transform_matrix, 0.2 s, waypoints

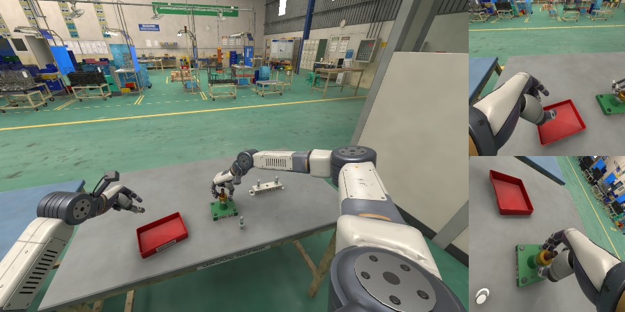R 578 -414 93, -1 0 -100, 86 52 -1, 41, tips 15 19 124, 24 75 125, 6 75 125, -10 40 66, -22 39 59. L 655 -119 188, -10 -56 -82, -98 19 0, 21, tips 15 -22 124, 15 -72 126, 6 -43 74, -10 -40 67, -21 -39 60. Base. Camera 116 -61 644, 63 -58 -52, -67 -74 0
right matrix: -0.518 0.856 -0.008 0.578 0.856 0.518 -0.003 -0.414 0.002 -0.008 -1.000 0.093; gripper: 0.041; thumb: 0.015 0.019 0.124; index: 0.024 0.075 0.125; middle: 0.006 0.075 0.125; ring: -0.010 0.040 0.066; little: -0.022 0.039 0.059
left matrix: -0.155 -0.983 -0.103 0.655 -0.806 0.185 -0.563 -0.119 0.572 -0.004 -0.820 0.188; gripper: 0.021; thumb: 0.015 -0.022 0.124; index: 0.015 -0.072 0.126; middle: 0.006 -0.043 0.074; ring: -0.010 -0.040 0.067; little: -0.021 -0.039 0.060
base: 0.000 0.000 0.000

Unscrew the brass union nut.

right matrix: -0.246 0.969 -0.008 0.578 0.969 0.246 0.001 -0.413 0.003 -0.008 -1.000 0.093; thumb: 0.015 0.018 0.124; little: -0.021 0.039 0.059
left matrix: -0.154 -0.983 -0.102 0.656 -0.806 0.185 -0.562 -0.119 0.571 -0.004 -0.821 0.188; thumb: 0.015 -0.021 0.124; middle: 0.006 -0.043 0.075
